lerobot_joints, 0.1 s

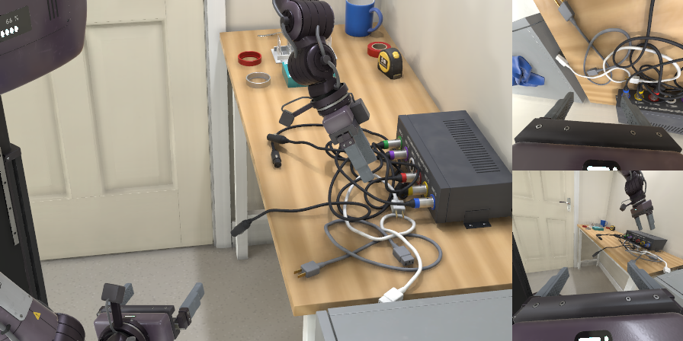R joints 60 33 -120 64 13 70 -142, 412 -43 110, -34 93 -15, 91 36 22, 110. L joints 69 79 -98 106 -30 -27 134, 521 388 161, 56 7 -83, -43 87 -22, 88. Torso joints 836. Camera 1127 -755 992, -50 67 -55, 80 60 0
{"right_j1.pos": 59.9, "right_j2.pos": 33.1, "right_j3.pos": -120.3, "right_j4.pos": 63.8, "right_j5.pos": 12.8, "right_j6.pos": 69.6, "right_j7.pos": -142.0, "right_grip.pos": 100, "left_j1.pos": 68.5, "left_j2.pos": 78.9, "left_j3.pos": -97.6, "left_j4.pos": 106.5, "left_j5.pos": -30.5, "left_j6.pos": -27.4, "left_j7.pos": 133.8, "left_grip.pos": 80, "t1.pos": 835.8}

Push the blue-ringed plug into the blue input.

{"right_j1.pos": 60.1, "right_j2.pos": 33.2, "right_j3.pos": -120.3, "right_j4.pos": 64.0, "right_j5.pos": 12.8, "right_j6.pos": 69.4, "right_j7.pos": -142.0, "right_grip.pos": 100, "left_j1.pos": 67.9, "left_j2.pos": 69.8, "left_j3.pos": -104.8, "left_j4.pos": 102.0, "left_j5.pos": -21.7, "left_j6.pos": -33.4, "left_j7.pos": 124.3, "left_grip.pos": 50, "t1.pos": 835.4}
